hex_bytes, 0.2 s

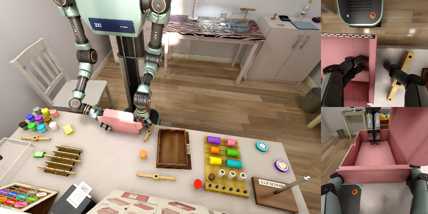R -291 792 601, 89 44 -15, -17 0 -99, 115, tips 0 -67 146, 12 66 147, -12 65 147. L -109 800 565, -7 100 1, 98 7 -21, 41, tips 0 28 144, 12 -30 146, -12 -31 147. Base. Camera 817, 1 74 67, 100 -1 0

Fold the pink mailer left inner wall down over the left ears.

7FF8007FC80080080033D8008008008008008008008008007FB7EA7B68137FF7FF996800800800800800800800800800800800800
